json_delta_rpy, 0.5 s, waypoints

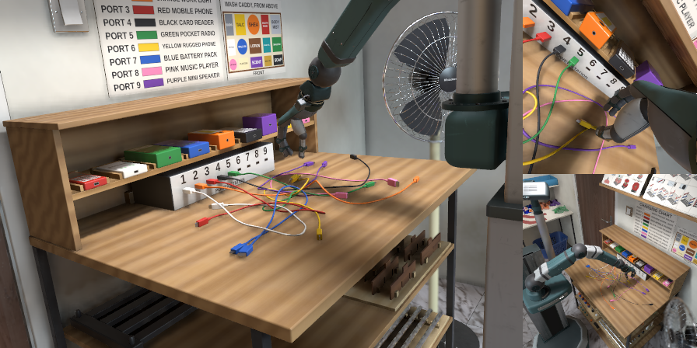R 234 687 861, 7 0 -100, 18 98 1, 32, tips 15 23 125, 24 70 125, 6 70 125. Base. Camera -750 6 1117, 75 61 -25, 61 -79 -8

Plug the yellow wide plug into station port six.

{"arm": {"position": {"x": -7.2, "y": 0.5, "z": -62.7}, "rotation": {"roll": 0.8, "pitch": -9.7, "yaw": 11.8}, "grip": 0.33, "thumb": {"thumb_x": 0.1, "thumb_y": 0.0, "thumb_z": 0.0}, "middle": {"middle_x": 0.0, "middle_y": 0.4, "middle_z": 0.0}}, "base": {"forward": -0.1, "left": 0.0, "turn_left": 0.0}}
